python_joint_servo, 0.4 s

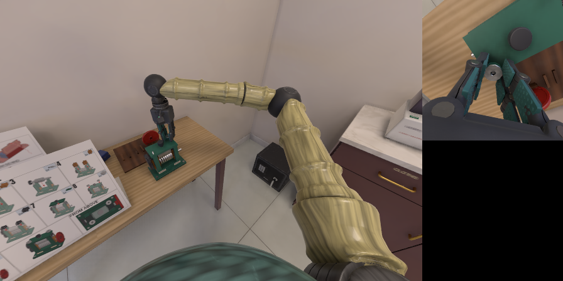R joints 98 24 93 100 99 95 -84, 696 61 941, -1 0 -100, 33 94 0, 24. Torso joints 502. Camera 132 -20 1359, 74 -17 -65, -23 -97 0
arm.servo_j([1.718, 0.413, 1.628, 1.745, 1.735, 1.660, -1.461])
arm.gripper.move(0.024)
torso.move(0.502)

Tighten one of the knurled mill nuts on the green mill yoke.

arm.servo_j([1.719, 0.413, 1.619, 1.745, 1.734, 1.649, -1.156])
arm.gripper.move(0.014)
torso.move(0.503)
